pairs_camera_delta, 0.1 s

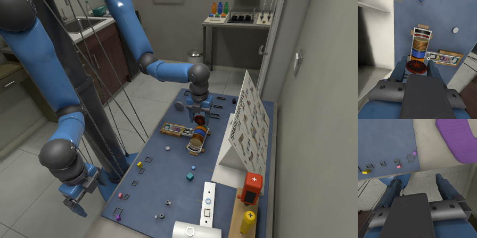R -273 248 626, 8 73 67, -35 65 -67, 94. L 89 6 840, 8 73 68, -93 -19 32, 55. Base. Camera 1566, -8 -73 -68

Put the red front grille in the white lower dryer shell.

R: position x=+0 y=+0 z=+0 | L: position x=-19 y=+31 z=-24 rotation rx=-0.3 ry=-0.1 rz=+0.1 grip=-5 | base forward=+0 left=+0 turn_left=+0.0
